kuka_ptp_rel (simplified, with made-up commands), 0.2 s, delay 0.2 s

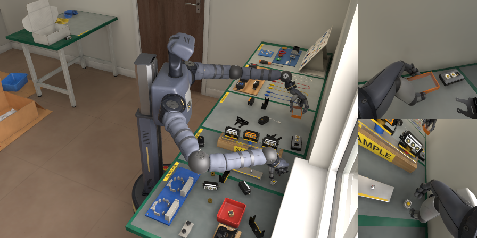R joints 76 58 -80 85 99 -53 -40, 606 -292 59, 10 -7 -99, 53 85 0, 37, tips 15 21 124, 24 72 125, 7 73 126, -10 40 66, -21 39 59. L joints 74 33 -62 46 100 -56 4, 743 225 112, -8 -57 -82, -99 14 0, 48, tips 16 -14 124, 24 -77 125, 6 -77 125, -10 -43 55, -22 -42 50. Torso joints 564. Base. Camera 384 -1481 1208, -17 79 -58, 98 20 -1

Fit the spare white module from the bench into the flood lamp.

R: PTP_REL {A1 -0.92, A2 -0.30, A3 -1.27, A4 -0.48, A5 0.13, A6 2.00, A7 -0.76}
R: GRIP(36.8)
L: PTP_REL {A1 -0.16, A2 -0.11, A3 0.04, A4 -0.23, A5 0.06, A6 0.11, A7 -0.25}
L: GRIP(33.2)
SET_torso({t1 1.8})
